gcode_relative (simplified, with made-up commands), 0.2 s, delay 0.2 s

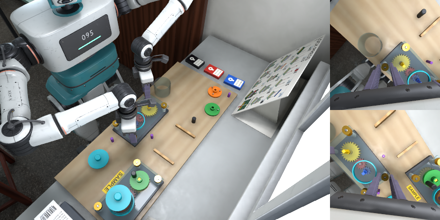R 423 -77 76, 0 0 -100, 74 -67 0, 33. L 307 110 76, 0 0 -100, 85 -53 0, 33. Base. Camera 820 -324 909, -38 42 -82, 73 68 0

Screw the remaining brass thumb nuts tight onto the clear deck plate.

T1 G91 G1 X0.0 Y0.0 Z0.0 A0.0 B0.0 C0.0 S13.5
T2 G91 G1 X0.0 Y0.0 Z0.0 A0.0 B0.0 C0.0 S13.1
